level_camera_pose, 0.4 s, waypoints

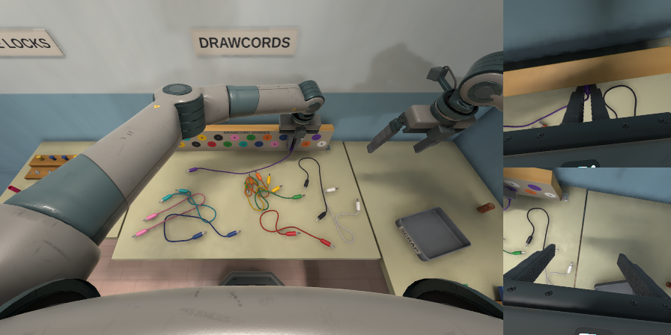R 418 462 381, 0 98 21, 100 0 0, 128. L 154 613 515, -1 99 16, 100 1 0, 12. Base. Head 0 56. Camera 670, 0 83 56, 100 0 0
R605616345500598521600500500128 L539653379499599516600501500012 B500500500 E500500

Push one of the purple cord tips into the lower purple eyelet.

R605616346500598521600500500128 L538653383500598520600500500000 B501500500
